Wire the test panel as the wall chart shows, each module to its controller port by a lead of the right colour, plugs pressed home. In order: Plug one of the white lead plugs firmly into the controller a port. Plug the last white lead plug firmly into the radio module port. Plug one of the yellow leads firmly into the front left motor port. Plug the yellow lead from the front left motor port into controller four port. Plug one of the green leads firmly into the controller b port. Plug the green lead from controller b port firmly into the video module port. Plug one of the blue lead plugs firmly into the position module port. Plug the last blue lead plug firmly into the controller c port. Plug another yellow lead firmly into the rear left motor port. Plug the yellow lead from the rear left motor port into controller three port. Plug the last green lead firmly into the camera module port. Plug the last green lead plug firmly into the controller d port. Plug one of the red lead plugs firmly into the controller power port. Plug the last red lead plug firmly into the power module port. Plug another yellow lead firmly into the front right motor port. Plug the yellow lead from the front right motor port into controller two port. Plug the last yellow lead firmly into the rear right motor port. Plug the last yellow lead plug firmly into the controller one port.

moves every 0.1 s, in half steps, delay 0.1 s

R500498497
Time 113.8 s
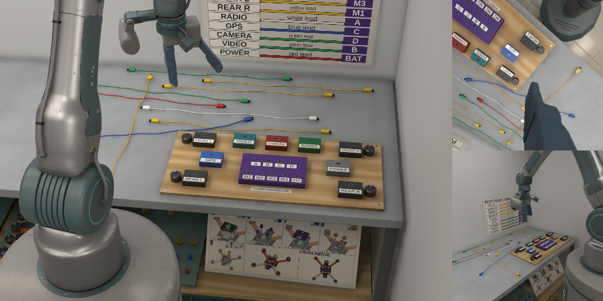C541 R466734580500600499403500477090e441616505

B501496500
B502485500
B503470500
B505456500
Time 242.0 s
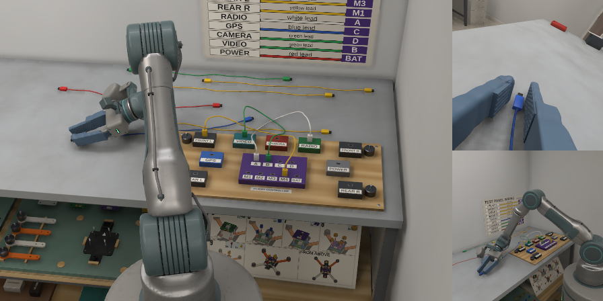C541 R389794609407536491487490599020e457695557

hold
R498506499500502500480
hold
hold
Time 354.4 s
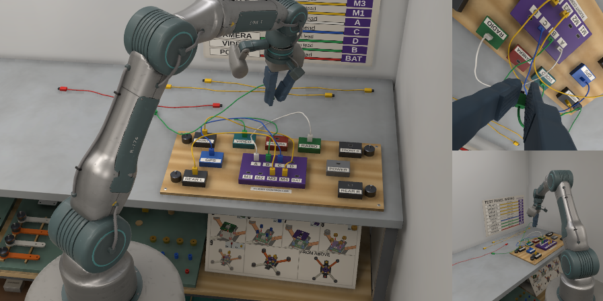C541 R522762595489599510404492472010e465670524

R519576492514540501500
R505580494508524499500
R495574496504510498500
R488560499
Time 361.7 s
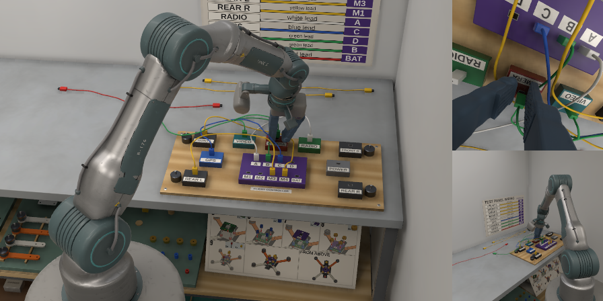C541 R524790594491598519400491501021e471676527

hold
R496496499
R494496498498500499500
R494496498487502500500
R496494499474506501500
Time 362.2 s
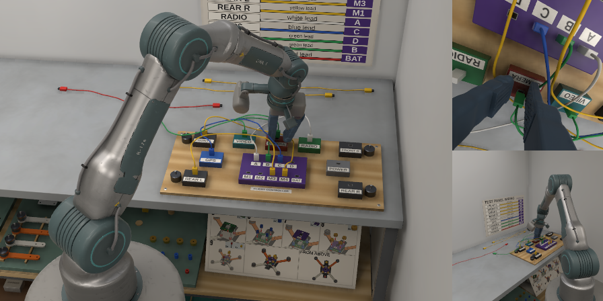C541 R524790594492598518400491501021e471675527

R497496500468506499500
R498494499467506497500
R498494499466506499500
R500494500468506499500
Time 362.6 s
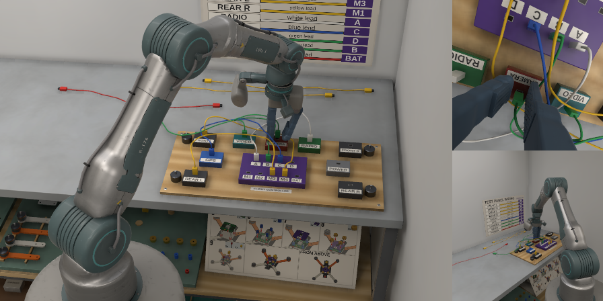C541 R523789594492600497401493507021e471680534

R501496498481504498500
R501496498
R501496496
R500498497500500500500
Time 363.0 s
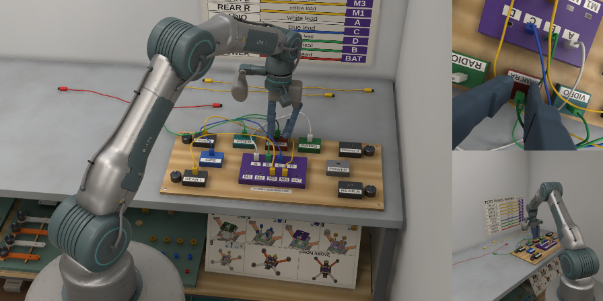C541 R524789594493598483401495511021e472685540

hold
R498498499500500500479
hold
hold
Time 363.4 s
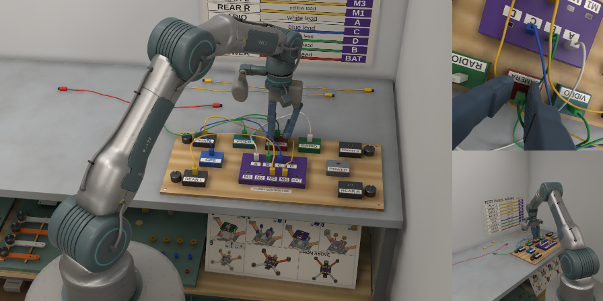C541 R524789594493598482401495511021e472685540

hold
hold
hold
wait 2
R500498497512500501500
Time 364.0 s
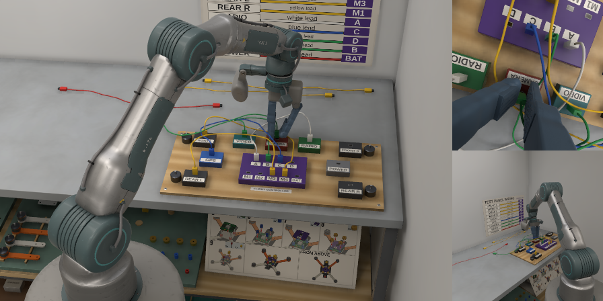C541 R524789594492598482401494511011e472685540

R499500494523500500500
R498502493524500498500
R498502493520500497500
R499504494
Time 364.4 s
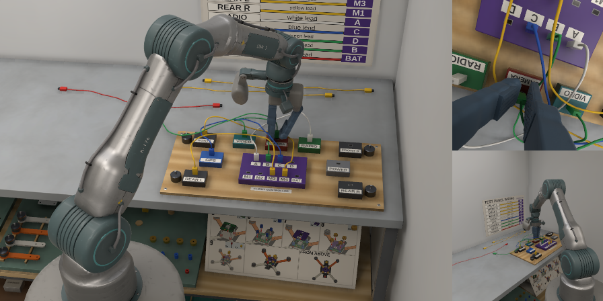C541 R524790594493600495401493510011e471681535

R498508496499500502500
R496518495
R495530494493500502500
R492536491
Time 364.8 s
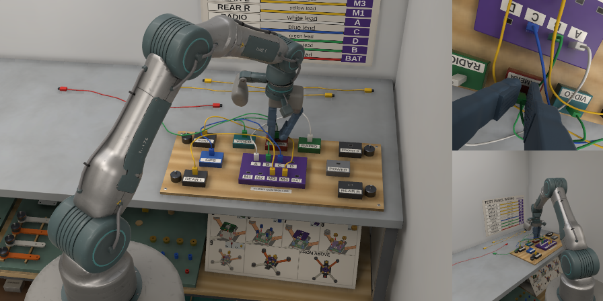C541 R524790594493600499401493510011e471680534

R492538491494500505500
R490538490
hold
hold
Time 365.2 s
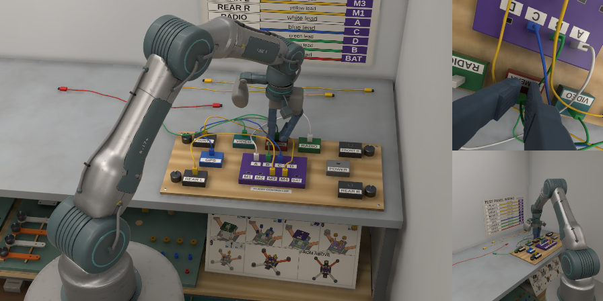C541 R524791594493600498401493510011e472681535

R495518494496500502500
R498502496500500500510
R500498497500500500508
R500496497
hold
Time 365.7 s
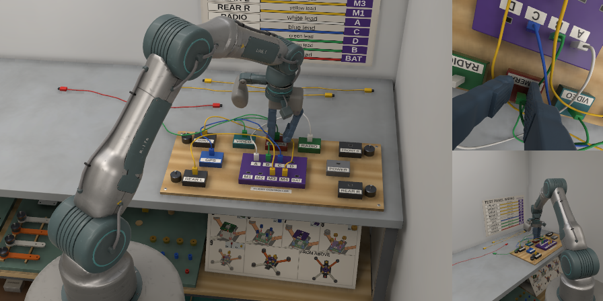C541 R524791594493600498401493510021e472680534

hold
R498494496
R497488498
R497472498
